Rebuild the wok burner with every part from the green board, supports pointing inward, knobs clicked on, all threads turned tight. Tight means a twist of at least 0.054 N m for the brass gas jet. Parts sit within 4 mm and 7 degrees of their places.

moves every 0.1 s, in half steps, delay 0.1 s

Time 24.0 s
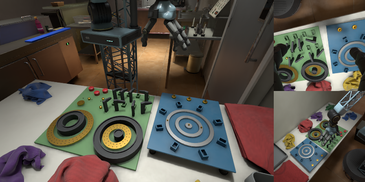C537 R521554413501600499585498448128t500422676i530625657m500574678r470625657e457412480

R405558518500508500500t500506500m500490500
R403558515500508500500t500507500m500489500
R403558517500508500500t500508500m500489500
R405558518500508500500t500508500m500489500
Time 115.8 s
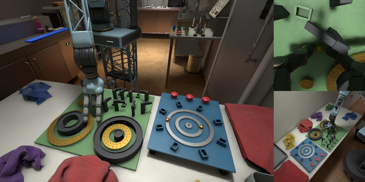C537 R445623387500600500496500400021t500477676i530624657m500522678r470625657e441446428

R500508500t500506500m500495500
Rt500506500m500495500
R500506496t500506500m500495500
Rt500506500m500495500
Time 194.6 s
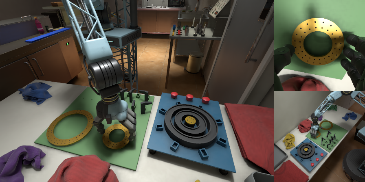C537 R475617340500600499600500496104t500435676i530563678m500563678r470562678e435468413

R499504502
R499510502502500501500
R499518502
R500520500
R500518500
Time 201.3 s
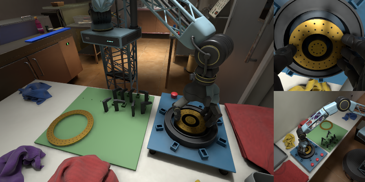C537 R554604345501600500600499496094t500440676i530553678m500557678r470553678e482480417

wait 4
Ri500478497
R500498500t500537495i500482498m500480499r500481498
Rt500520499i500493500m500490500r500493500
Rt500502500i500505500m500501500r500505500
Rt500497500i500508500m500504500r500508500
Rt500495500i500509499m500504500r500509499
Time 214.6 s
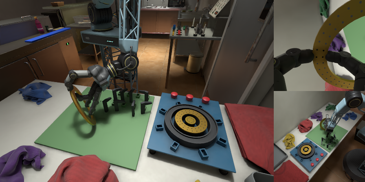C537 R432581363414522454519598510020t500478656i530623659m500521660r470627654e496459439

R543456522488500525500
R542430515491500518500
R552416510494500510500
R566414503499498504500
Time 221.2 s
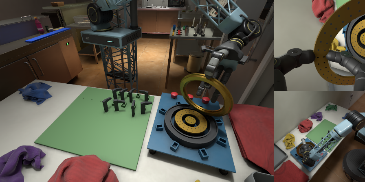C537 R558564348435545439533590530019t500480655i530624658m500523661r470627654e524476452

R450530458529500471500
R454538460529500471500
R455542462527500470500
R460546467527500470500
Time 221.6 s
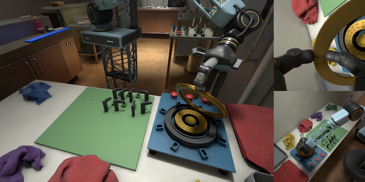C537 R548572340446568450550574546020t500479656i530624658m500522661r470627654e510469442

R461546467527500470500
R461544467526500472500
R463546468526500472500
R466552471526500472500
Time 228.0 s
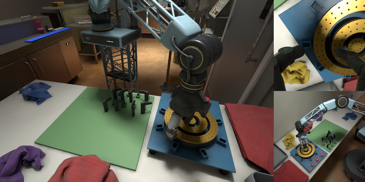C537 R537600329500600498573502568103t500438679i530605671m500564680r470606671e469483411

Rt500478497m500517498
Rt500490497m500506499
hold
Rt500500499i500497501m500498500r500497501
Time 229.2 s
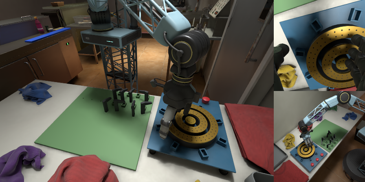C537 R530599341497600500550501587122t500425676i530570678m500570678r470570678e460473413

R466496558507462505500t500507500i500489500m500489500r500489500
R468498558504462506500t500508499i500489500m500489500r500489500
R466496558504460506500t500509499i500489500m500489500r500489500
R466496558504460506500t500509499i500488500m500489500r500489500
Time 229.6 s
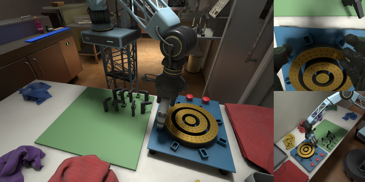C537 R523598353493600501524500597100t500433676i530556678m500557678r470556678e455466416

R466498558504460506500t500509500i500488500m500488500r500488500
R466500558503462508500t500510500i500488500m500488500r500488500
R466500558503460508500t500511500i500489500m500488500r500488500
R469502556501462507500t500510500i500489500m500489500r500489500
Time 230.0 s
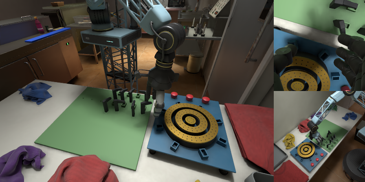C537 R516598365488599501496499600076t500443676i530542678m500542678r470542678e450459419

R471502551502466505500t500510500i500489500m500489500r500489500
R473504545502470505500t500511500i500494500m500495500r500494500
R480506535500476504500t500512500i500494500m500495500r500494500
R485508526501482503500t500512500m500496500
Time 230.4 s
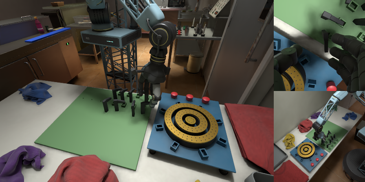C537 R510599375484599498472497596053t500455676i530531678m500532678r470531678e448454423

R491508516501490503500t500512500m500496500
R495508507t500503499i500497499r500497499
R499504504500498500500t500513496i500492498m500491498r500492498
Rt500502500i500499500m500499500r500499500
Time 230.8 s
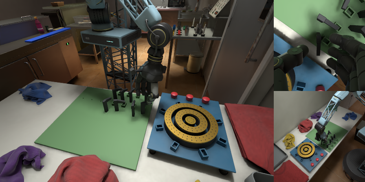C537 R509600377483599497466497594039t500465676i530527678m500528678r470527678e448454423

R498498499500500500500t500503501i500502501m500501500r500502501
R500500500t500507499i500498499m500498499r500498499
R500502500t500500501i500499500m500499500r500499500
R500512500500498500500t500502500i500496500m500496500r500496500
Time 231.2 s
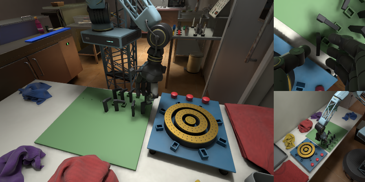C537 R509601377483599497466497594029t500472675i530525677m500524677r470525677e448454423

R501524498500496500500t500502501i500497501m500497501r500497501
R503538499t500504501i500496501m500496501r500496501
R502546501i500496500m500496500r500495500
R499540502t500504500i500495500m500495500r500495500
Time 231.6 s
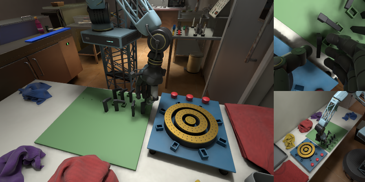C537 R509606377483599497464497593023t500474676i530521678m500521678r470521678e450458420

R500528500t500505500i500494500m500495500r500494500
R500512500t500505500i500495500m500495500r500495500
Rt500505500i500495500m500495500r500495500
Rt500505500i500494500m500495500r500494500
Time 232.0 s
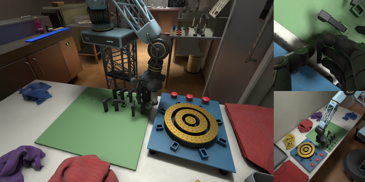C537 R509611377483599497464497593013t500479676i530515678m500515678r470515678e451460419

Rt500505500i500495500m500495500r500495500
Rt500501500i500499500m500495500r500499500
Rt500502499i500498499m500499499r500498499
Rt500507497i500495498m500497498r500495498
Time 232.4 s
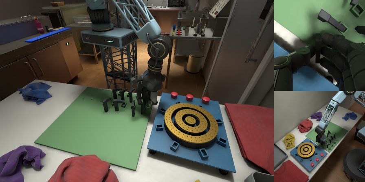C537 R509611377483599497464497593007t500481677i530512679m500511679r470512679e451460419

Rt500513495i500493497m500495497r500493497
R500492500t500516493i500491496m500493497r500491496
R501482496r500492497
R509464482500504500500
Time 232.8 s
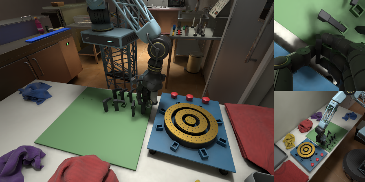C537 R509610377483599497464497593005t500483676i530511678m500511678r470511678e451459419

R517448462500508500500t500514494
R530442437499514502500
R538446422500518500500
R545454415500520500500
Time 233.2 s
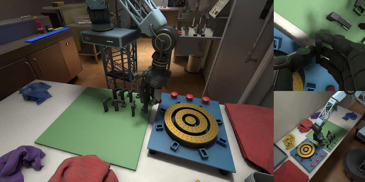C537 R515599366483598498473497596005t500483676i530511678m500511678r470511678e452460419

R544462412500520500500
R539470419497520501500
R533478429497518501500
R529486445498514499500
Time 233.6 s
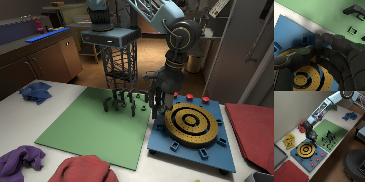C537 R523593349482598501486497599005t500483676i530511678m500511678r470511678e458469415

R522496457498510499500
R513502473498506499500
R506504485
hold
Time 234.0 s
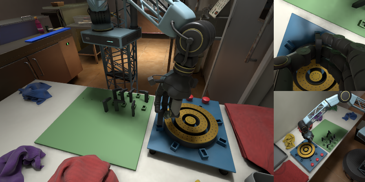C537 R526593343483599502491497600005t500483676i530511678m500511678r470511678e462475413

R500502500
hold
hold
hold
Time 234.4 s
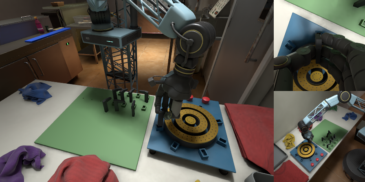C537 R526593343483599501491497600005t500483676i530511678m500511678r470511678e462475413

R497502501503504499500
R497506501504506500500
R497510501505506498500
R499510502
R499510502
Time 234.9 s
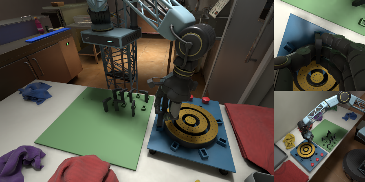C537 R526595343484599505495494600005t500483676i530511678m500511678r470511678e461477411

R499510502
R500510500
R500510500
R499510502
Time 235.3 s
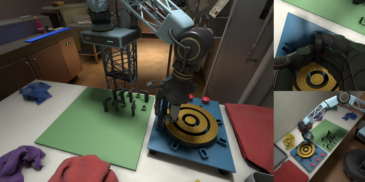C537 R526597343484599505495494600005t500483676i530511678m500511678r470511678e462478411

R499512502
R500510500
R500510500
R500510500
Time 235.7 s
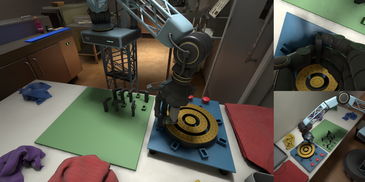C537 R526600343484599505495494600005t500483676i530511678m500511678r470511678e462480410

R499510502
hold
hold
Ri500492497r500491496
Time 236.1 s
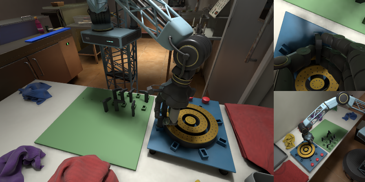C537 R526601343484599505495495600005t500483676i530511678m500511678r470511678e462480410

hold
R500504500t500510496i500494498m500495498r500493497
R500502500t500504498i500498499m500498499r500498499
Rt500499500i500501500m500501500r500501500
hold
R499500502t500499500i500501500m500501500r500501500
R499498502t500499500m500501500r500501500
R500494500t500497500i500503500m500503500r500503500
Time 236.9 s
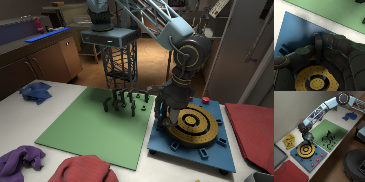C537 R526601343484599505495494600009t500480676i530513678m500513678r470513679e462480410

R500488500t500493500i500508500m500508500r500508500
R500480500t500490500i500511500m500511500r500512500
R498470499t500490500i500512500m500512500r500512500
R495460502t500494500i500508500
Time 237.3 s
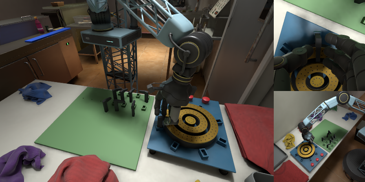C537 R526598343484599505495495600028t500472676i530523678m500523678r470524679e462478411

R476454516t500498500
R454454535
R430472550499500502500
R420492560
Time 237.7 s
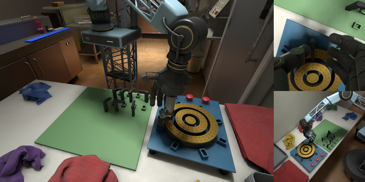C537 R518590349484599504495495600034t500470676i530527678m500527678r470528679e454467415

R416510565
R412514564500500500500
R412518564
R414520565499500502500e446458526
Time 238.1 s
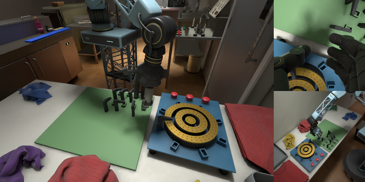C537 R500593362484599503494496600034t500470676i530528678m500527678r470528679e443455421

R416522563
R417524562
R424522556500500500500
R433520549
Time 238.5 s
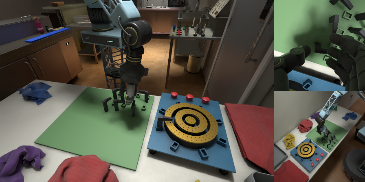C537 R484597375483599502494497600034t500470676i530528678m500527678r470528679e434448427

R448516539
R460512529
R475508518
R485506511
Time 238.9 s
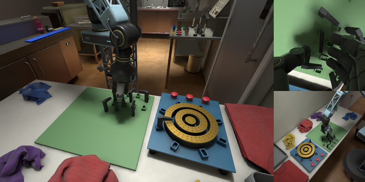C537 R475600381483599502494497600034t500470676i530528678m500527678r470528679e430445429

hold
hold
hold
hold
R499510502499498502500t500502500i500498500m500499500r500497500
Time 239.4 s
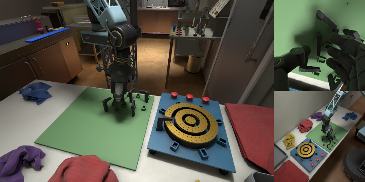C537 R474601382483599502494497600034t500470676i530528678m500527678r470528679e430445429

R499524502497496501500t500505500i500495500m500495500r500494500
R499540502t500505500i500495500r500494500
R499546502t500505500i500495500m500495500r500494499
R499540502t500505500i500495500m500495500r500494500
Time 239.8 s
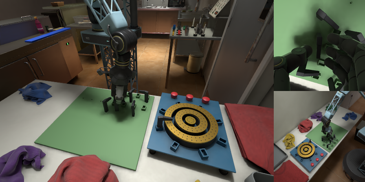C537 R474608382483598501493498600025t500474676i530523678m500523678r470522678e432448426

R499526502t500505500i500495500m500495500r500494500
R500512500t500505500i500495500m500495500r500495500
R500504500t500505500i500494500m500495500r500494500
Rt500505500i500494500m500495500r500494500
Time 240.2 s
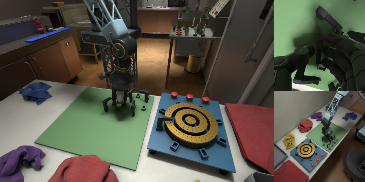C537 R474611382482598501492498600014t500480676i530517678m500517678r470515678e433450424

Rt500505500i500494500m500495500r500494500
Rt500502500i500494500m500495500r500494500
Rt500500499i500499499m500495500r500499499
Rt500500499i500500499m500495500
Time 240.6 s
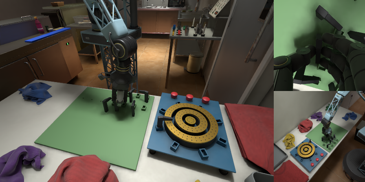C537 R474611382482598501492498600007t500481676i530513679m500512678r470511679e433450424

R500498500t500504499i500497499m500499500r500496499
R500492500t500510497i500493498m500498498r500493498
R500480500t500515494i500491497m500495497r500491497
R504454500500502500500t500517493i500490496m500493496r500491496
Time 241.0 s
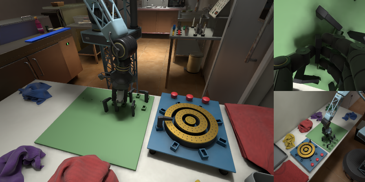C537 R474610382483598501493498600006t500482676i530512678m500511678r470510678e433449425

R514430497500508500500m500494497
R536416495500522500500t500515494
R559418492500534500500
R582432490502546501500
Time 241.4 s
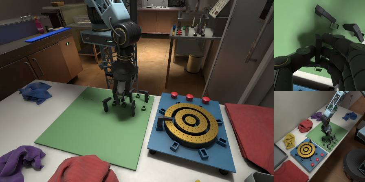C537 R481594381483599503506498600005t500482676i530512678m500511677r470509678e433442431

R595450489502554501500
R602470487502560501500
R605482486500562500500
R607492487500562500500
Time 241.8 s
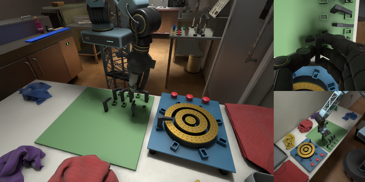C537 R501587379486598510546497589005t500482676i530512678m500511677r470509678e445445430

R607498485500562500500
R608506487500562500500
R607508487498564499500
R606512489498562499500
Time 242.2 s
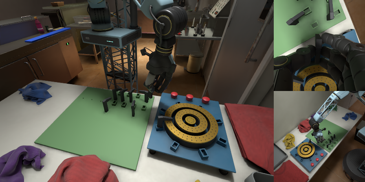C537 R524588376491598515580498560005t500482676i530512678m500511677r470509678e459452426

R602514487500560500500
R593518488500556500500
R580518489498548499500
R561514492498538499500
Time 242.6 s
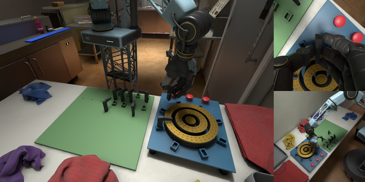C537 R543591373497598518597498525005t500482676i530512678m500511677r470509678e472460424

R545510494498528499500
R529506497498518499500
R518502499499510497500
hold
